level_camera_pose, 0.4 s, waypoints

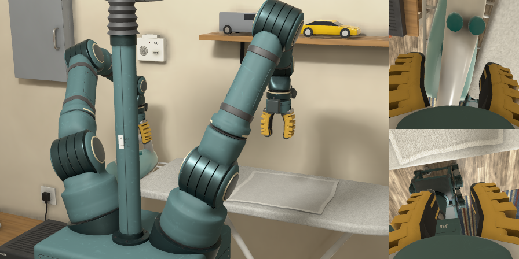R 235 408 1549, 0 100 0, 90 0 -43, 38. L -213 529 1935, 0 100 0, 90 0 -44, 59. Camera 1521, 0 25 97, 100 1 0
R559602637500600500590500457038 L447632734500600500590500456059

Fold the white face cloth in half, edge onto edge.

R562607636500600500582500442036 L454616726500600500582500443058
